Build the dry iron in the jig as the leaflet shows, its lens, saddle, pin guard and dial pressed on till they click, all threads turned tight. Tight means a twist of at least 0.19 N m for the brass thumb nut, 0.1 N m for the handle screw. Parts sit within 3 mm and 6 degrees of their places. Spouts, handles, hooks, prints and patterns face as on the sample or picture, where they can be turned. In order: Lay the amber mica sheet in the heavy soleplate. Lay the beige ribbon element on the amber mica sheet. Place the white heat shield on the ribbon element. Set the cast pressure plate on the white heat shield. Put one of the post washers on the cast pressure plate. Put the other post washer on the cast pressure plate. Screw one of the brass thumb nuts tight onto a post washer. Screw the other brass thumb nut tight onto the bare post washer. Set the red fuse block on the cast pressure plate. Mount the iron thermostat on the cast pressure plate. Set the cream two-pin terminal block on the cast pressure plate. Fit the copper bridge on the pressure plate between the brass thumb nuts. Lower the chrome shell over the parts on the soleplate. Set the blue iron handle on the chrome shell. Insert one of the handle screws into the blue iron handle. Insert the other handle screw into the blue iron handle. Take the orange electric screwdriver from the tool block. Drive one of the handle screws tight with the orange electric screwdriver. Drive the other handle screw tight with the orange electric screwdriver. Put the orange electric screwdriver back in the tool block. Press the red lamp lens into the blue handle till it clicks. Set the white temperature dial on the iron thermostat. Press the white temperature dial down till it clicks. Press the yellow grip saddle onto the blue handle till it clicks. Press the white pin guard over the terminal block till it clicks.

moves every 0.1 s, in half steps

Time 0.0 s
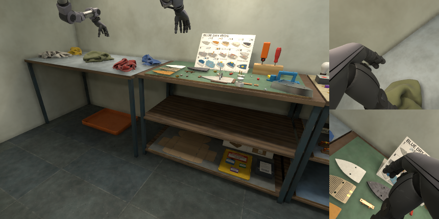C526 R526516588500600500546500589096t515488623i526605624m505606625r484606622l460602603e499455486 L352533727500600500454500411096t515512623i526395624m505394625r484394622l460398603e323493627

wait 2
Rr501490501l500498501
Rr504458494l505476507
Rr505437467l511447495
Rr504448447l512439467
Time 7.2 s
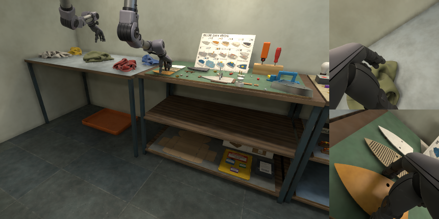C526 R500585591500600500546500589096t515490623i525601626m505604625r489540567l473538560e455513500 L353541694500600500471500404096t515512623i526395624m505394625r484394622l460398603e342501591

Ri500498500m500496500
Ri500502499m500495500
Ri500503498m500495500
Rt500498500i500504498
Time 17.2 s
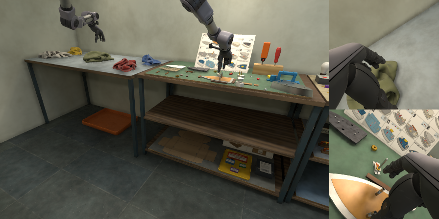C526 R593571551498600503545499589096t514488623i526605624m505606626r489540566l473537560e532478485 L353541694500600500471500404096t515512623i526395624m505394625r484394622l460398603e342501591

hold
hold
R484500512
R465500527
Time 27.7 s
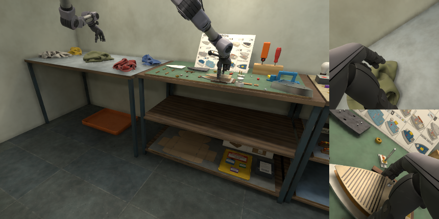C526 R593581551496600503546499589081t515501625i525596627m505598625r488543555l472540551e529486493 L353541694500600500471500404096t515512623i526395624m505394625r484394622l460398603e342501591

R500516500t500509500m500493500l500501500
R500508500t500503500i501500500m500498500l500501500
Rt500499500m500501500l500499500
R500500500i500501500l500499500
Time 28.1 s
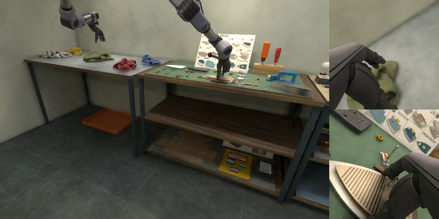C526 R593584551497600503546499589083t515499625i525596627m505598625r488543555l472540551e528488495 L353541694500600500471500404096t515512623i526395624m505394625r484394622l460398603e342501591

Ri500502499m500501500
Rt500499500m500501500
Rt500493500i500504499m500504500r500499503l500499503
Rt500490499i501506499m500507500r500499505l500499504
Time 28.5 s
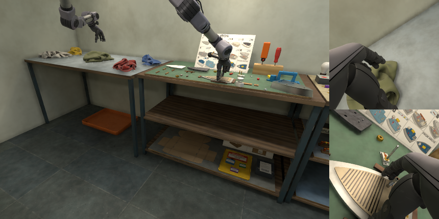C526 R593584551497600503546499589087t515497625i525599626m505600625r488543556l473539551e528488495 L353541694500600500471500404096t515512623i526395624m505394625r484394622l460398603e342501591

Rt500491498i501506498r500499505l500499505
Rr500499505l500499505
Ri500504499r500499505l500499504
Rr500499505l500500503
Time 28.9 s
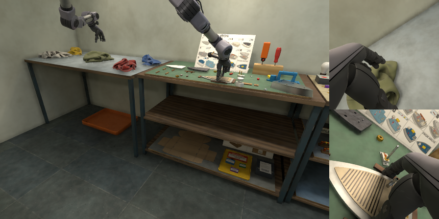C526 R593584551497600503546499589096t515489623i525601626m505606625r489541563l473537558e528488495 L353541694500600500471500404096t515512623i526395624m505394625r484394622l460398603e342501591

Rr500499503
Rl500500501
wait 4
R500498500
R502490501
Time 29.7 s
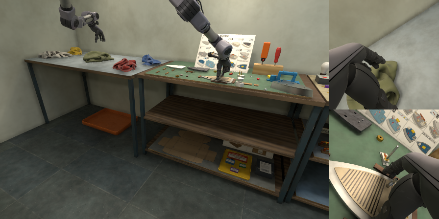C526 R593583551497600503546499589096t515488623i526604625m505606625r489540566l473537559e528488495 L353541694500600500471500404096t515512623i526395624m505394625r484394622l460398603e342501591

R501480502
R502466501
R500456500
R500454500
